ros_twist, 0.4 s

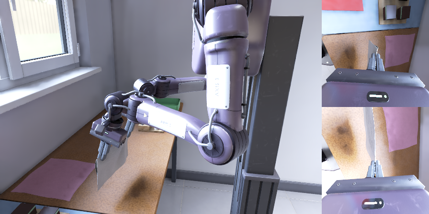R 395 -73 184, 34 9 -94, 93 -16 32, 2. L 428 114 184, 32 2 -95, 94 -16 31, 2. Base. Camera 116 771 606, 15 -93 -33, -99 -16 1

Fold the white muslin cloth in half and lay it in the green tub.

right_twist: {linear: {x: 0.004, y: 0.018, z: 0.052}, angular: {x: 0.06, y: -0.04, z: -0.44}}
right_gripper: {position: 0.003}
left_twist: {linear: {x: 0.087, y: -0.008, z: 0.052}, angular: {x: 0.02, y: -0.06, z: -0.45}}
left_gripper: {position: 0.003}
cmd_vel: {linear: {x: 0.000, y: 0.000}, angular: {z: 0.000}}
